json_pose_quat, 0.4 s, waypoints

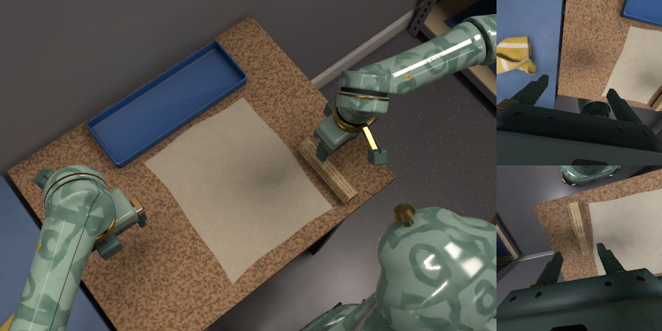R 436 -156 132, 0 -1 -100, -3 100 -1, 65. L 496 282 222, 0 0 -100, 0 -100 0, 110. Base. Camera 232 274 1138, 24 -25 -94, -59 -81 6
{"right": {"position": [0.436, -0.156, 0.132], "rotation": [0.001, 0.016, -1.000, 0.004], "gripper": 0.065}, "left": {"position": [0.496, 0.282, 0.222], "rotation": [0.000, 1.000, 0.001, -0.001], "gripper": 0.110}, "base": [0.000, 0.000, 0.000]}

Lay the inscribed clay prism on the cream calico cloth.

{"right": {"position": [0.420, -0.152, 0.059], "rotation": [-0.001, 0.021, -1.000, -0.001]}, "left": {"position": [0.496, 0.282, 0.221]}}
